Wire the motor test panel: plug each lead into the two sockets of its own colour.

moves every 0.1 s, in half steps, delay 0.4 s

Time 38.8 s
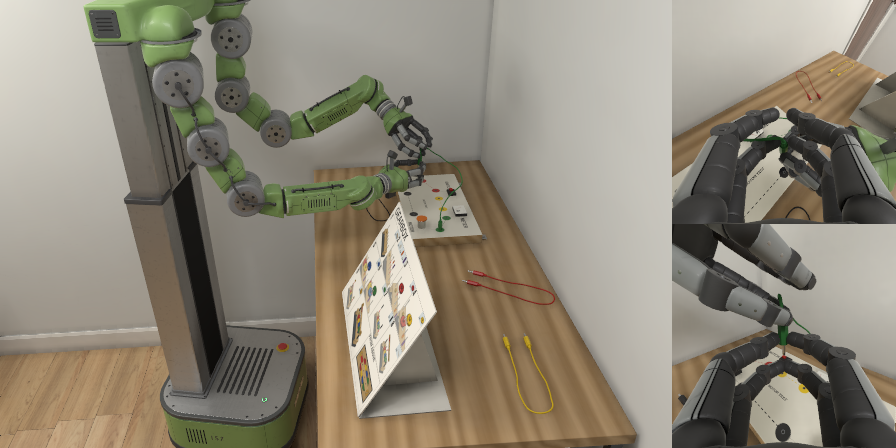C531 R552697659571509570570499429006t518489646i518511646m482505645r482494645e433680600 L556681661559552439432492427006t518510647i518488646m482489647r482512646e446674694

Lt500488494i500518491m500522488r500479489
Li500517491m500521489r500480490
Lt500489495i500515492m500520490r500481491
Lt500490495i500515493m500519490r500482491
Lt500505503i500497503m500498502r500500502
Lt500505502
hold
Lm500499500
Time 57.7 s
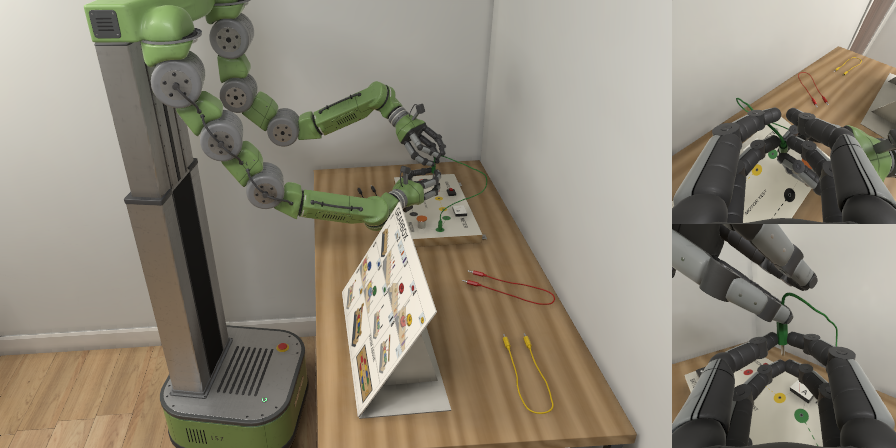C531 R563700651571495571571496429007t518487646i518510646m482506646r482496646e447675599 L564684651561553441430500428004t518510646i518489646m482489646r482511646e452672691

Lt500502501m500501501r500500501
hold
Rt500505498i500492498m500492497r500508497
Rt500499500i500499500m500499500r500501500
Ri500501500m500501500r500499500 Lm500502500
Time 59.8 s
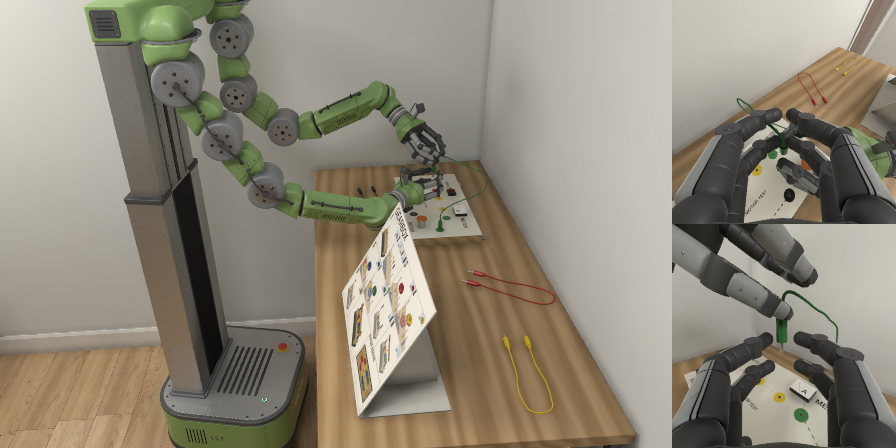C531 R563701651571495571571496429022t518481647i518519647m482519646r482481646e447674599 L564683651561553441430500428003t518509647i518490647m482490647r482510647e452672691

R430494481 L542590489500500498500m500503499
R428490505 L530574492502498498500
R432490527 L516552496
R446492533 L508528500
R462494524
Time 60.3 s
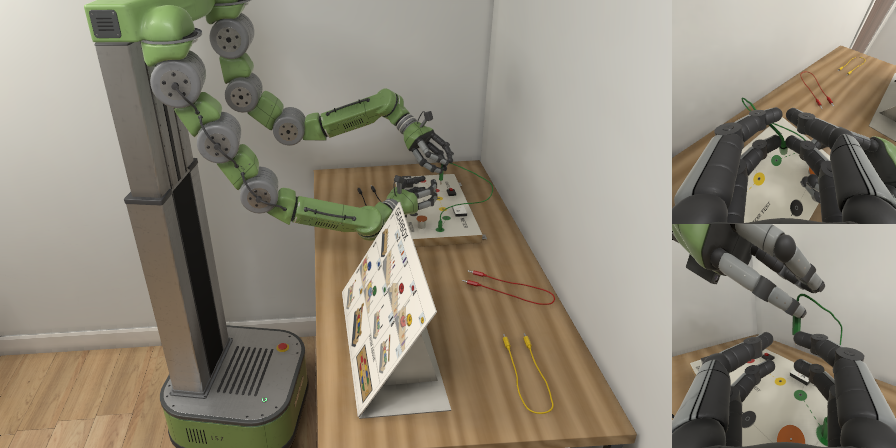C531 R556705646571495571571496429022t518481647i518519647m482519646r482481646e441678597 L572692650560553440430499429003t518509647i518490647m482490647r482510647e457671690

R478496512 L500502500
hold
hold
hold
hold
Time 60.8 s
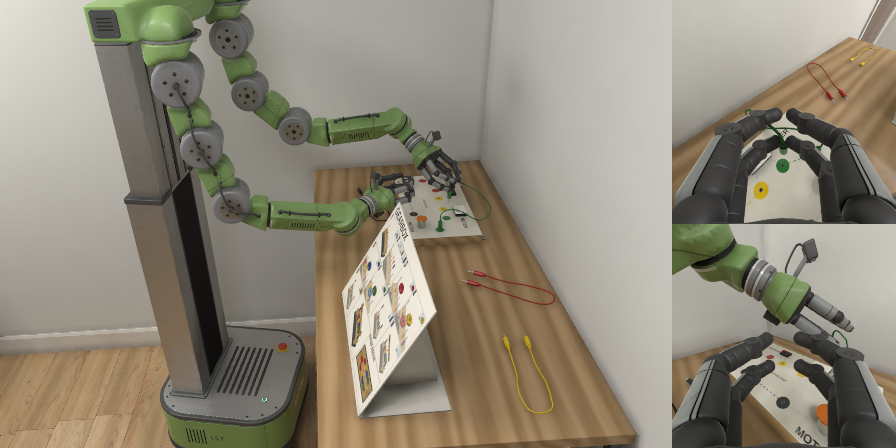C531 R541704651571495570570496429022t518481647i518519647m482519646r482481646e424683597 L577704649561552440430500429003t518509647i518490647m482490647r482510647e461671690

L492518502502500500500
L490538504504500500500r500497498
L488546504504500500500
L492540504504500500500
L494534502504500500500m500504498
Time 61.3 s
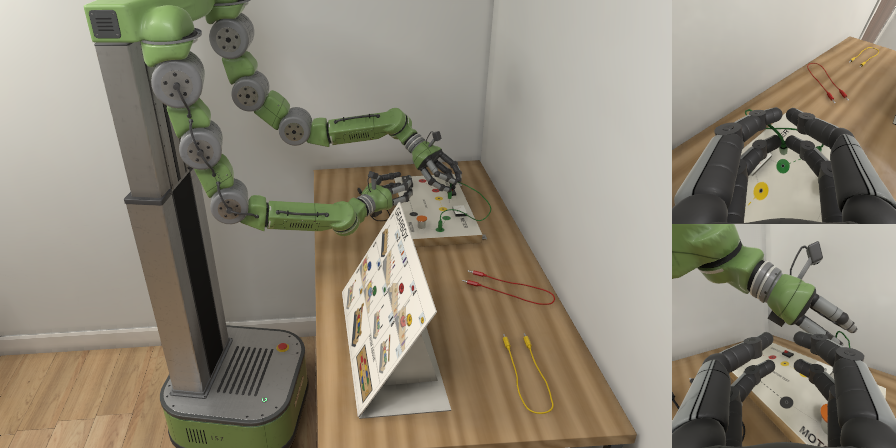C531 R541703651571495571571496429022t518481647i518519647m482519646r482481646e423684597 L577704649561553441430500428003t518509647i518490647m482490647r482510647e461671690

L498522500r500497499
L498516498
L498512498m500503499r500497500
L498512498
L498512500
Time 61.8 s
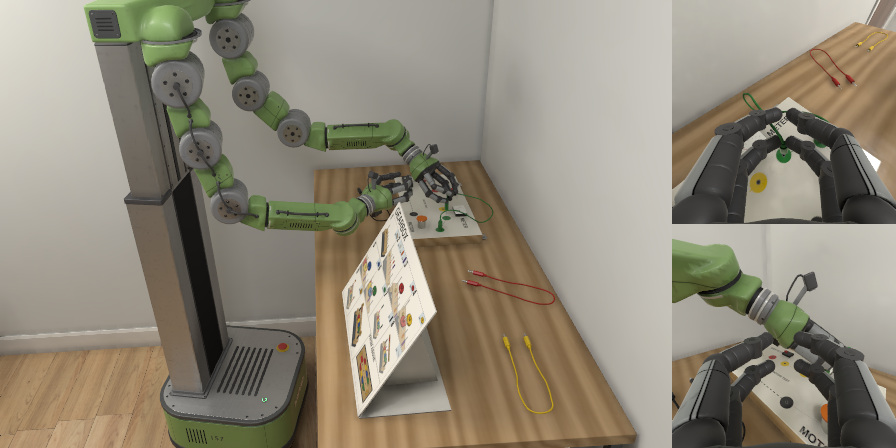C531 R541703651571495571571496429022t518481647i518519647m482519646r482481646e423684597 L575715650561555442430503429003t518509647i518490647m482491646r482510646e460673690

L498508500
hold
hold
hold
L498506500
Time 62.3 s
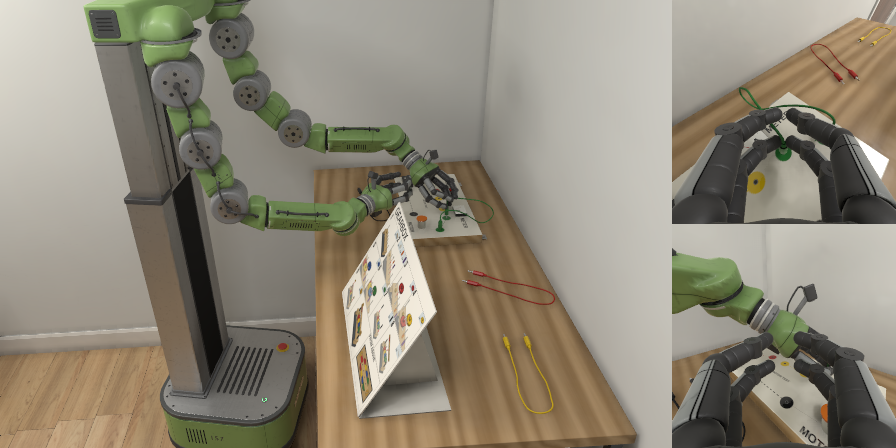C531 R541703651571495571571496429022t518481647i518519647m482519646r482481646e423684597 L575719650561555442430503429003t518509647i518490647m482491646r482510647e461673690

L498510500
L498512500
L496512500
L496514500
L494518502r500497498
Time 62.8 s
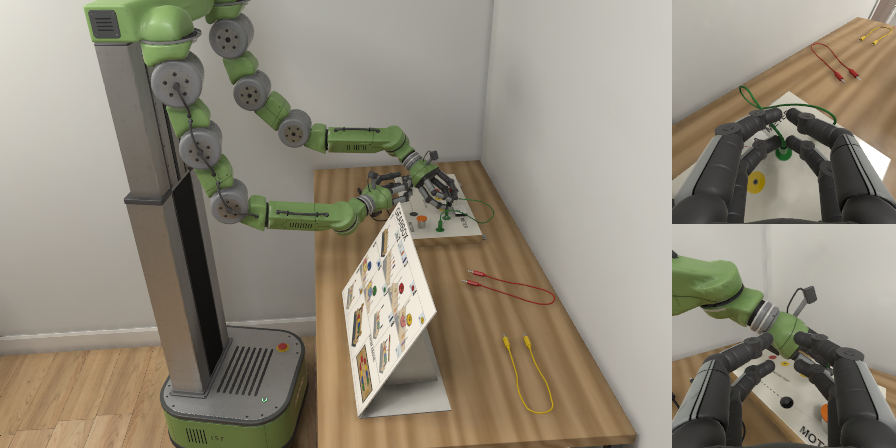C531 R541703651571495571571496429022t518481647i518519647m482519646r482481646e423684597 L575720650561555443430503429003t518509647i518490647m482491646r482510647e461673690

L492518502
L492520502m500503500r500497499
L492520500
hold
hold
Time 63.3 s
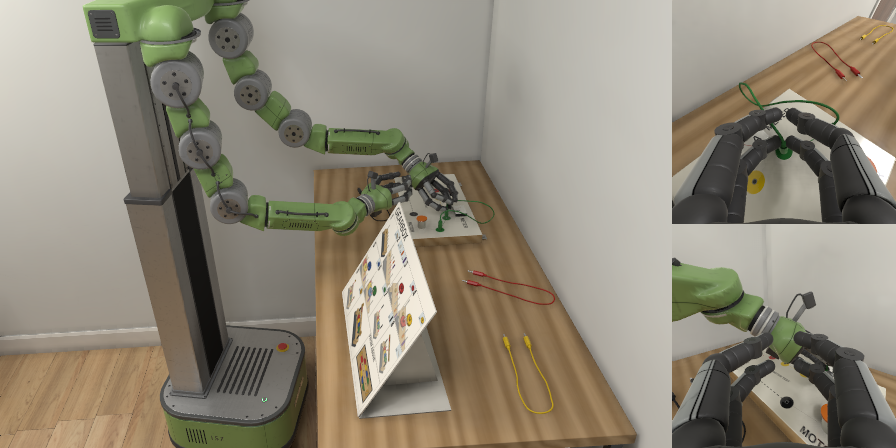C531 R540703651571495571571496429022t518481647i518519647m482519646r482481646e423684597 L575721650561554442430503428003t518509647i518490647m482491646r482510646e461673690

hold
R484488494t500495500i500506500m500505500r500495500 L494506500t500506500i500495500m500497499r500503499
R470478484496500504500t500494500m500506500r500494500 L496500500500500500500t500511500i500489500m500490499r500510500
R456472467490498516500 L496498500t500512500i500488500m500486499r500514500
R447472453482498530500 Lm500487499r500512500
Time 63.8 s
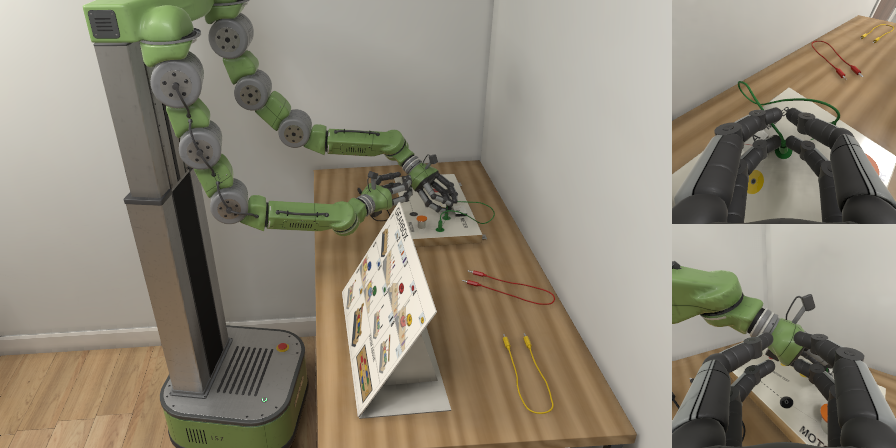C531 R540703651571495571571496429022t518481647i518519647m482519646r482481646e423684597 L575722650561554442430503428003t518509647i518490647m482490647r482510646e461673690

R449482447473506542500 Lm500494500r500506500
R455496443467516550500 L496496500m500499501
R457506439467530550500 L492490504r500499501
R453510437469540544500 L488482510
R447508443474540530500 L480468520r500499500
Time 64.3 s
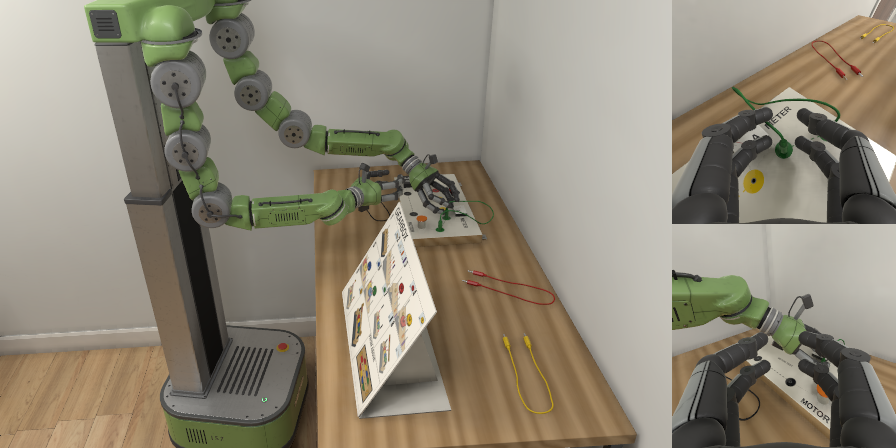C531 R531699644570513571571500430034t518475647i518525647m482525646r482475646e412685595 L575722650561554442430503428027t518522647i518479647m482477646r482523646e461673690

R443504449482536516500e444496491 L472454530500500502500
R452500463490524506500e450498491 L465440546500498508500
R464500478494514502500e466498494 L463430564498496514500
R482502490 L465426574500494520500
L467430578502492524500
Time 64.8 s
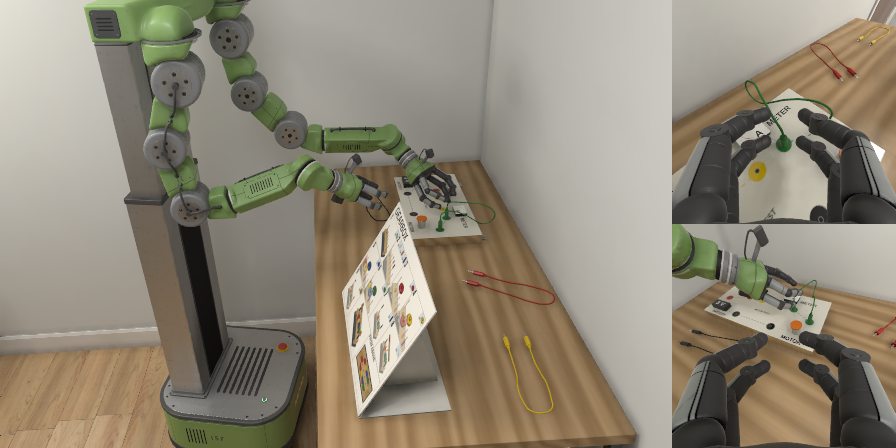C531 R519701627574554540547502412034t518475647i518525647m482525646r482475646e399683594 L572718653561554443430503428029t518523647i518478647m482477647r482522647e457674690

L469430580506492524500
L469428580510490526500
L467428580514486526500
R496498500 L467426582516484526500
L467428582518482526500e528462518
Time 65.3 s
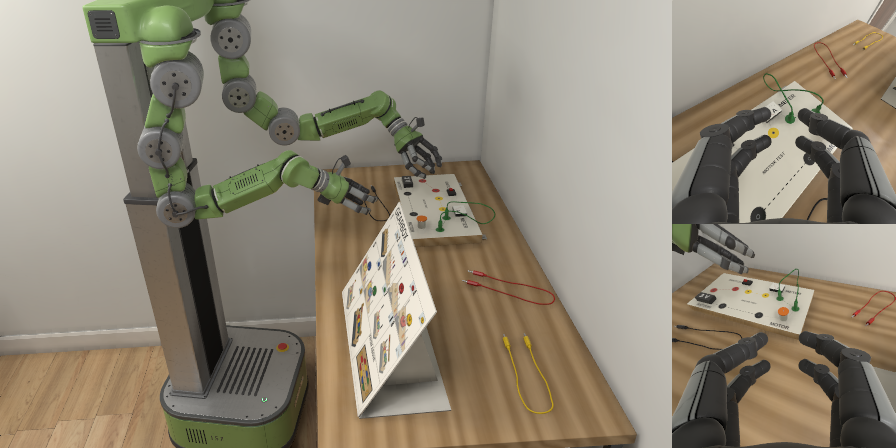C531 R513701622576557531538500408034t518475647i518525647m482525646r482475646e390682592 L563702669556562446434494425029t518523647i518478647m482477647r482522646e452673695

L467428582520480524500e532462518
Re500498500 L469428582520478520500e524456516
Re502502500 L469428582520476516500e518452516
L469436574518476514500
L473444562514480510500
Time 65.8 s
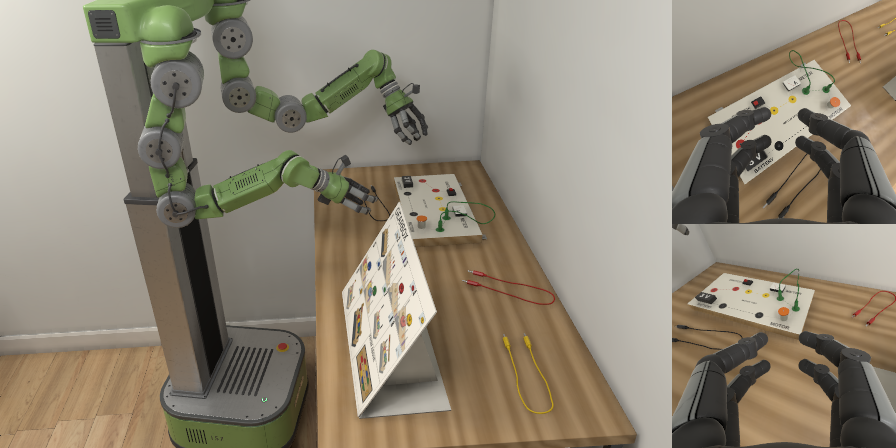C531 R513701622576557531538500408034t518475647i518525647m482525646r482475646e390682592 L554682693546581463448491415029t518523647i518478647m482477647r482522646e456665700

L481458544508486506500
L486472530504490504500
L492486514
hold
L498498498502500500500
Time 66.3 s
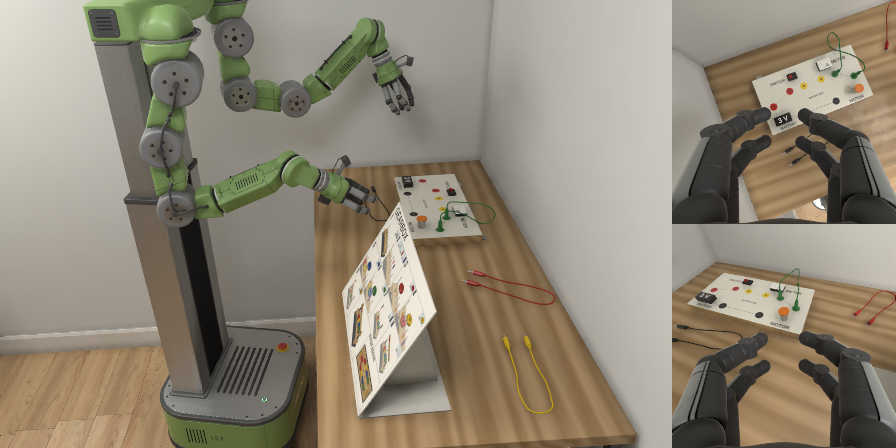C531 R513701622576557531538500408034t518475647i518525647m482525646r482475646e390682592 L546666713541590484466499406029t518523647i518478647m482477647r482522646e460654704

hold
hold
hold
R498488500e502492500 L498488500e504490502
R498472500e502474500 L498470500e504474502
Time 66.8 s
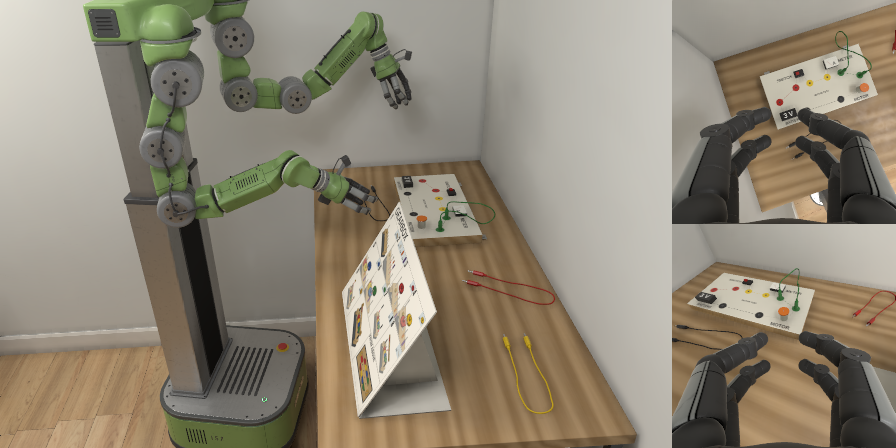C531 R513701622576557531538500408034t518475647i518525647m482525646r482475646e390682592 L545664716540591487470500405029t518523647i518478647m482477647r482522646e460651705

R498456498e502458500 L498456500e502458500
R496454498e500452500 L496452498e500452500
R496458498e500456500 L496458498e500458500
R498470500e502470500 L498470498e502470500
hold
hold
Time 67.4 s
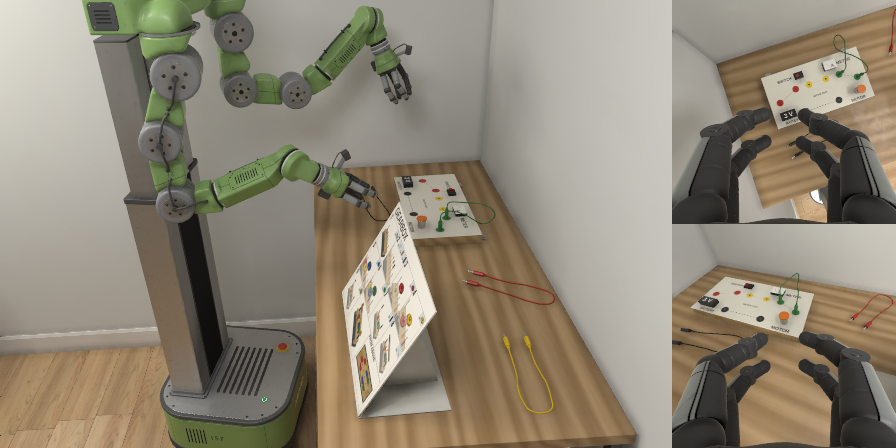C531 R513696622576557531538500408034t518475647i518525647m482525646r482475646e391677592 L546658716540591487470500405029t518523647i518478647m482477647r482522646e461646705

hold
hold
R496498498
B500499498
B499495489
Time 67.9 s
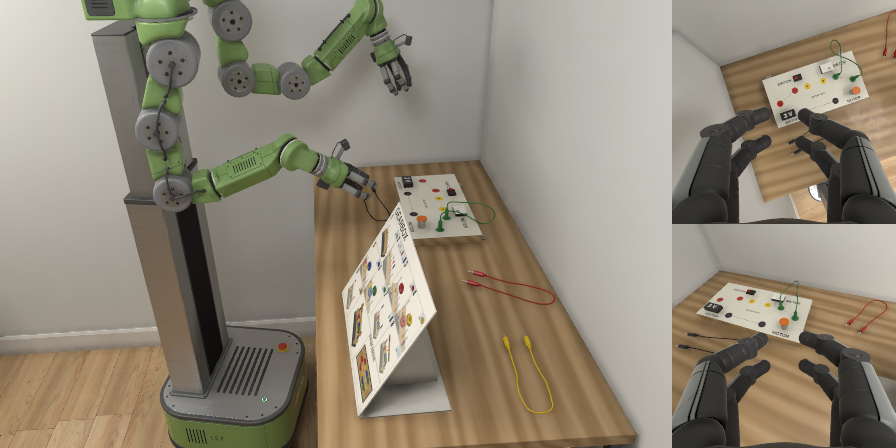C531 R513690622576557531538500408034t518475647i518525647m482525646r482475646e391671592 L545652716540591487470500405029t518523647i518478647m482477647r482522646e461640705

B498487474
L496496494 B496480457
B494473444
B493469435
B492466431
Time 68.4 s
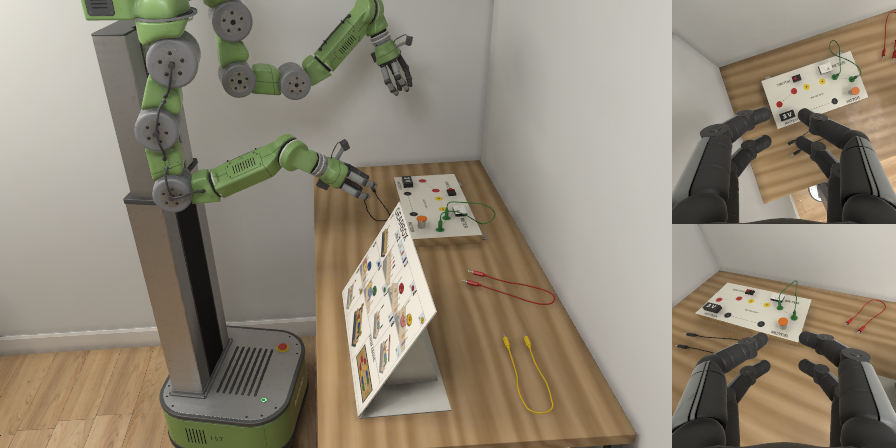C531 R512690621576557530537500407034t518475647i518525647m482525646r482475646e389671591 L546652714540591487468500405029t518523647i518477647m482477647r482522646e461640703

B492467431
B493469435
B494474443
B495480456
B497487471
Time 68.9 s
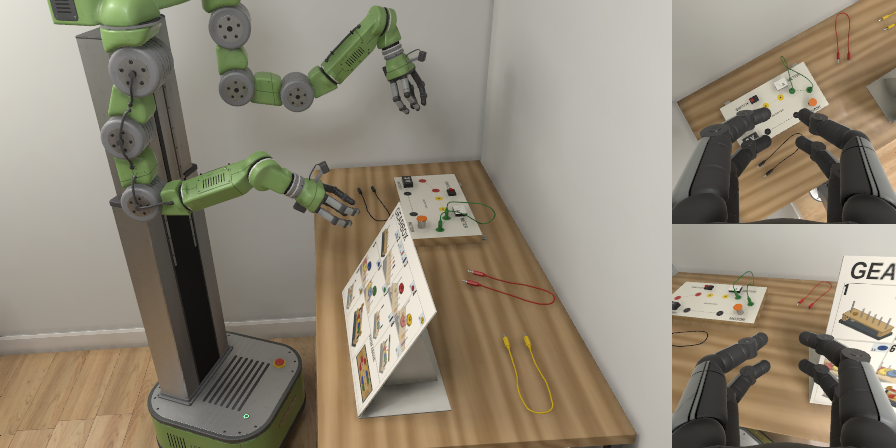C531 R498690583581557514517500402034t518475647i518525647m482525646r482475646e372671580 L551652667536591479450500414029t518523647i518477647m482477647r482522646e465640675

B499494487
B503497489
B508496478
B514491461
B519487447
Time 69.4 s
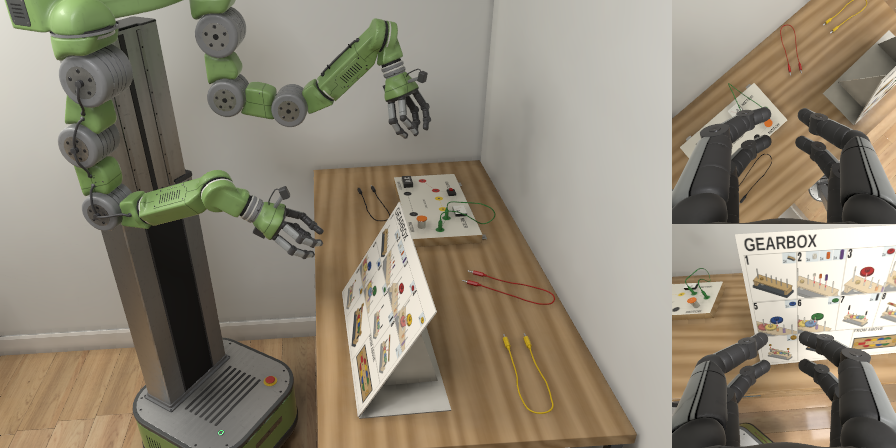C531 R479690552582557499499500400034t518475647i518525647m482525646r482475646e355671574 L546652625532591473434501424029t518523647i518477647m482477647r482522646e464640649

B522484436
B524483430
B524482430
B523484434
B519486442
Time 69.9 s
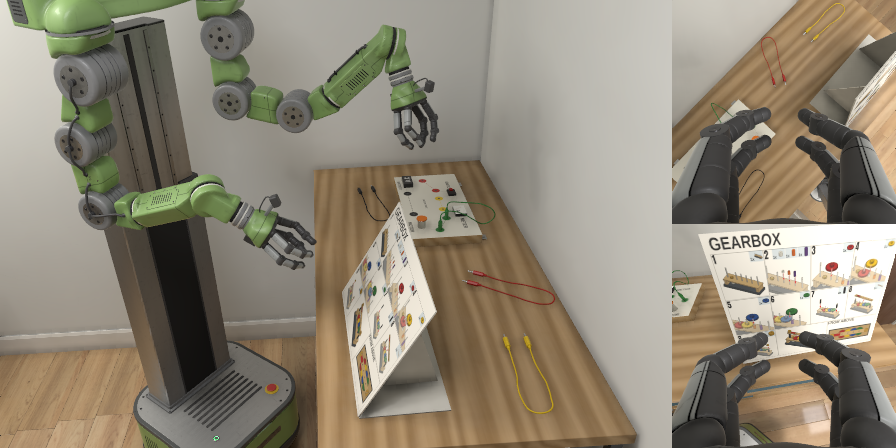C531 R474689538581557490488499401034t518475647i518525647m482525646r482475646e352671571 L548652604529590468427499432029t518523647i518477647m482477647r482522646e469640634

B515489453
B510493468
B505497484
B505501490
B510505481
